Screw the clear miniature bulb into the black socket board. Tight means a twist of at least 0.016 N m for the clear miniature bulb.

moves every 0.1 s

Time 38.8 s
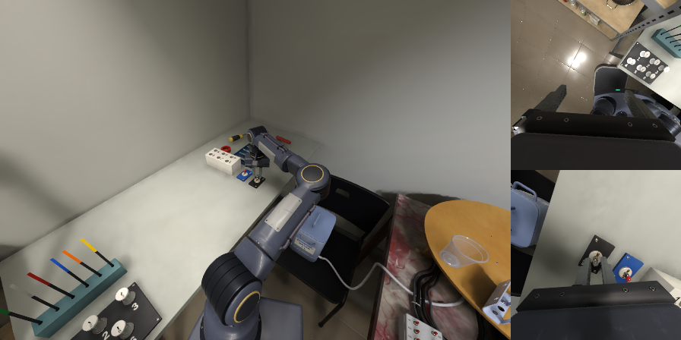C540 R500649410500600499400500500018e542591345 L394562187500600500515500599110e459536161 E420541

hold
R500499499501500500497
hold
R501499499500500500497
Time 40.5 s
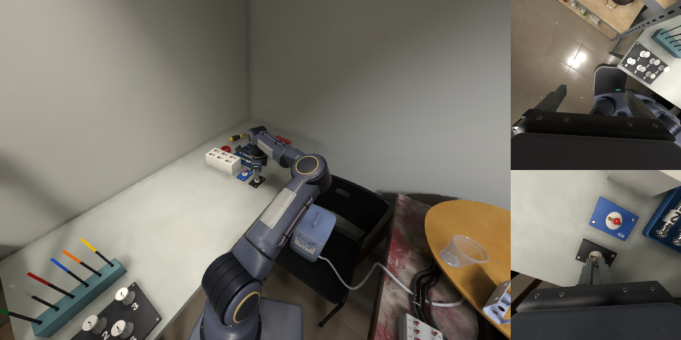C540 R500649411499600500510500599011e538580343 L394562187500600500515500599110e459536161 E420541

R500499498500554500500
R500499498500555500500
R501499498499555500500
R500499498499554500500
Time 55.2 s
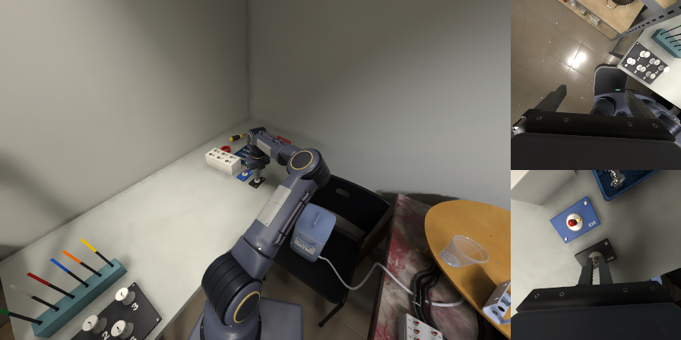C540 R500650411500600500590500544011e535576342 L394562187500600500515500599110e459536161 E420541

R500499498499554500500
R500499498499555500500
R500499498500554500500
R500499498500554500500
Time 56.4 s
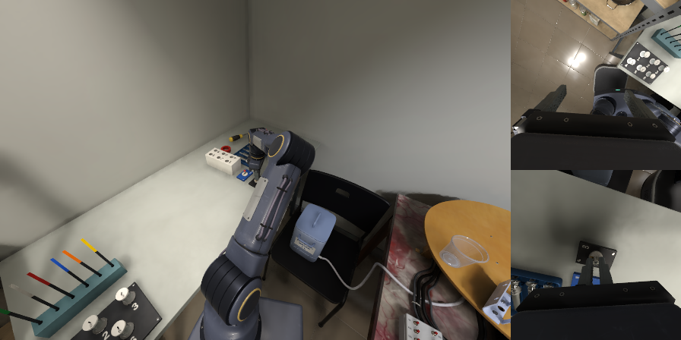C540 R500650411500600500474500403011e521563341 L394562187500600500515500599110e459536161 E420541

R500499499500529500500
R500499499500526500500
R500499499500516500500
hold
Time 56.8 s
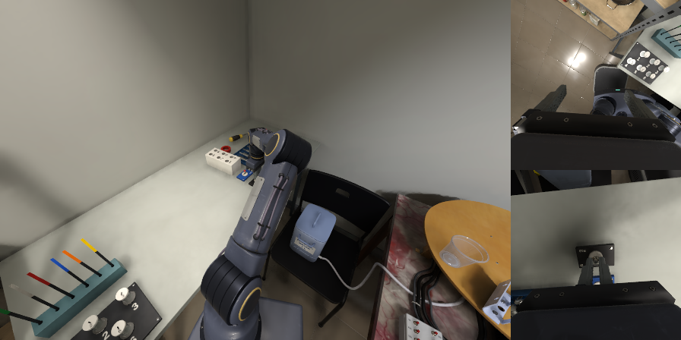C540 R500650411500600500442499419011e519562341 L394562187500600500515500599110e459536161 E420541

hold
R501499499500500500520
hold
hold
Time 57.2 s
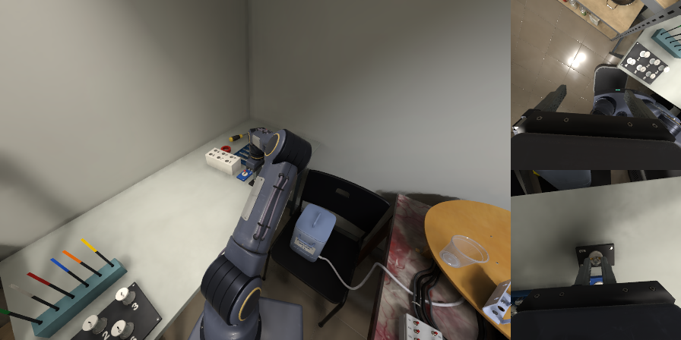C540 R500650411500600499442499419019e519562341 L394562187500600500515500599110e459536161 E420541

hold
R500496499
R500484499
R500471499
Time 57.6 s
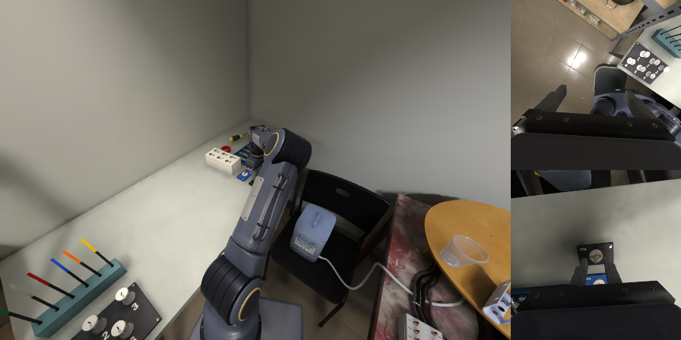C540 R500646411500600500442500419031e519561340 L394562187500600500515500599110e459536161 E420541

R500465498
R500464498
R500465499
R500466499
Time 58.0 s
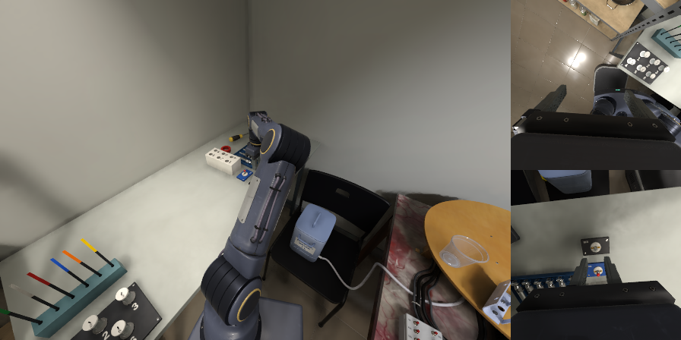C540 R500633410500600500442500419031e516556336 L394562187500600500515500599110e459536161 E420541

R500479499
hold
hold
hold
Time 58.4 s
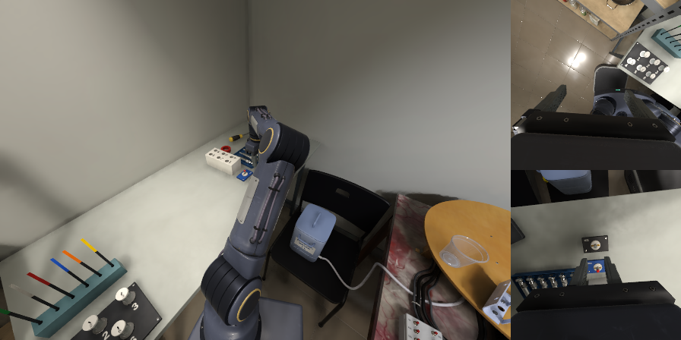C540 R500628410500600499442499419031e515555335 L394562187500600500515500599110e459536161 E420541

R501499499
hold
hold
hold
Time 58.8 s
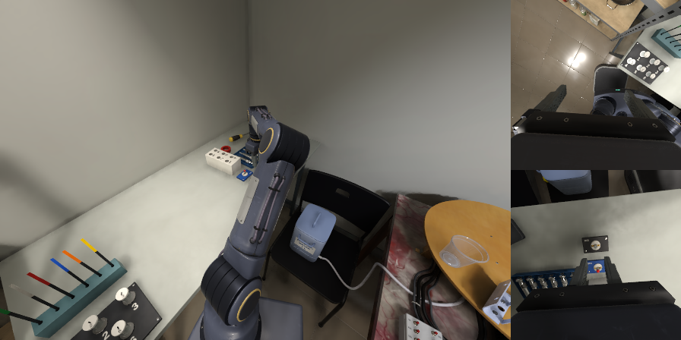C540 R500628410500600499442499419031e515555335 L394562187500600500515500599110e459536161 E420541

hold
hold
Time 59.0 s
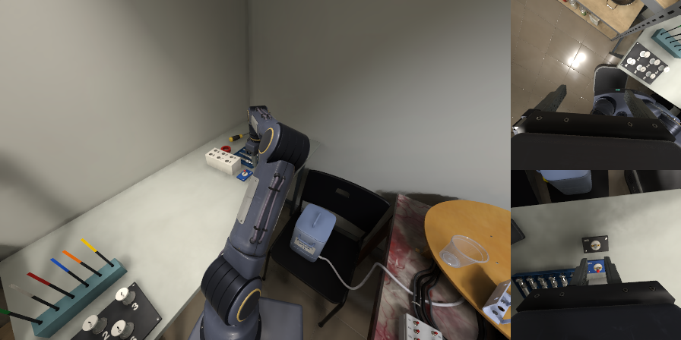C540 R500628410500600499442499419031e515555335 L394562187500600500515500599110e459536161 E420541

hold
hold
hold
R500499499
done
